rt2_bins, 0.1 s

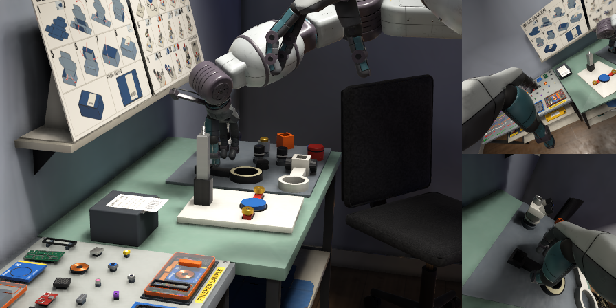R 875 -159 61, 0 -2 -100, -17 -98 2, 48, tips 21 24 153, 30 92 155, 6 93 154. L 567 445 426, 0 0 -100, -100 0 0, 119, tips 22 14 152, 30 -130 154, 6 -130 154. Base. Camera 436 1715 662, 21 -93 -30, -98 -22 1

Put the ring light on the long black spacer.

0 128 128 122 128 127 128 153 128 128 128 128 128 128 128 128 128 128 128 128 128 128 128 0 128 128 128 128 128 128 128 128 128 128 128 128
